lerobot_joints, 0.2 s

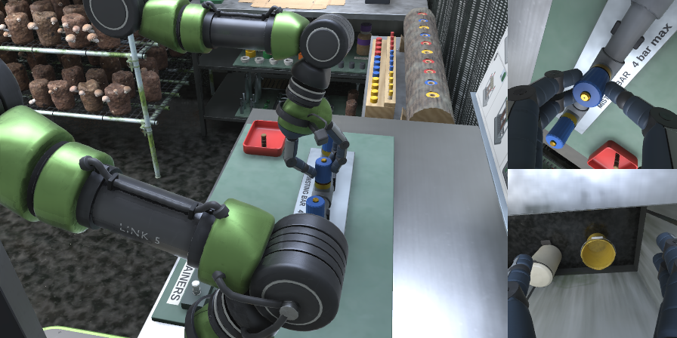R joints 5 44 32 -3 -116 -5, 624 -271 88, 0 0 -100, 100 0 0, 126, tips 0 -75 146, 12 74 147, -12 74 147. L joints -6 37 53 11 -108 31, 679 161 116, 28 13 -95, -88 -37 -31, 22, tips 0 20 145, 12 -19 146, -12 -19 146. Torso joints 829. Base. Camera 728 -549 617, -20 79 -58, 98 21 -4
{"right_j1.pos": 4.6, "right_j2.pos": 44.5, "right_j3.pos": 31.9, "right_j4.pos": -3.3, "right_j5.pos": -116.2, "right_j6.pos": -5.0, "right_grip.pos": 100, "right_thumb_x.pos": 0.0, "right_thumb_y.pos": -74.9, "right_thumb_z.pos": 145.6, "right_index_x.pos": 11.5, "right_index_y.pos": 73.6, "right_index_z.pos": 146.7, "right_middle_x.pos": -11.5, "right_middle_y.pos": 73.6, "right_middle_z.pos": 146.7, "left_j1.pos": -5.9, "left_j2.pos": 36.7, "left_j3.pos": 52.7, "left_j4.pos": 10.6, "left_j5.pos": -108.5, "left_j6.pos": 30.6, "left_grip.pos": 17, "left_thumb_x.pos": 0.0, "left_thumb_y.pos": 20.4, "left_thumb_z.pos": 144.9, "left_index_x.pos": 11.5, "left_index_y.pos": -18.6, "left_index_z.pos": 146.1, "left_middle_x.pos": -11.5, "left_middle_y.pos": -18.6, "left_middle_z.pos": 146.2, "t1.pos": 829.4, "forward.pos": 0.0, "left.pos": 0.0, "turn_left.pos": 0.0}

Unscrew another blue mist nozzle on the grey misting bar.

{"right_j1.pos": 4.7, "right_j2.pos": 44.6, "right_j3.pos": 31.7, "right_j4.pos": -3.3, "right_j5.pos": -116.1, "right_j6.pos": -5.0, "right_grip.pos": 100, "right_thumb_x.pos": 0.0, "right_thumb_y.pos": -74.8, "right_thumb_z.pos": 145.6, "right_index_x.pos": 11.5, "right_index_y.pos": 73.6, "right_index_z.pos": 146.8, "right_middle_x.pos": -11.5, "right_middle_y.pos": 73.6, "right_middle_z.pos": 146.8, "left_j1.pos": -6.0, "left_j2.pos": 37.2, "left_j3.pos": 52.0, "left_j4.pos": 20.5, "left_j5.pos": -97.4, "left_j6.pos": 68.5, "left_grip.pos": 6, "left_thumb_x.pos": 0.0, "left_thumb_y.pos": 9.1, "left_thumb_z.pos": 141.3, "left_index_x.pos": 11.5, "left_index_y.pos": -9.6, "left_index_z.pos": 143.2, "left_middle_x.pos": -11.5, "left_middle_y.pos": -9.3, "left_middle_z.pos": 143.1, "t1.pos": 829.5, "forward.pos": 0.1, "left.pos": -0.1, "turn_left.pos": 0.0}
